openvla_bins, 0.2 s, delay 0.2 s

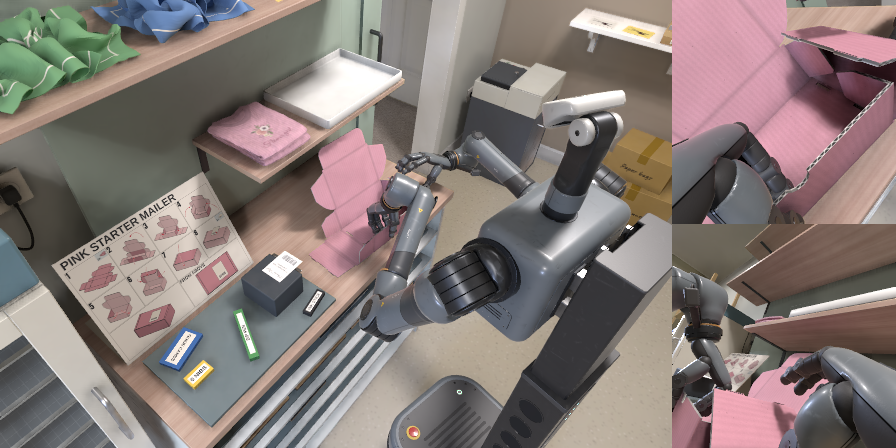R 245 -137 1534, -70 72 3, -62 -58 -53, 94, tips 17 -8 123, 29 102 125, 6 102 125, -18 102 121. L 153 19 1462, 14 82 55, 57 39 -73, 0, tips 16 -24 122, 23 -39 120, 6 -39 119, -13 -47 121. Base. Camera 1933, 0 -71 -71

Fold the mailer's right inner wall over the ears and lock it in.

131 125 135 106 145 132 250 128 128 128 128 128 128 128 128 128 128 128 128 128 128 128 128 128 128 0 128 128 128 128 128 128 128 128 128 128 128 128 128 128 128
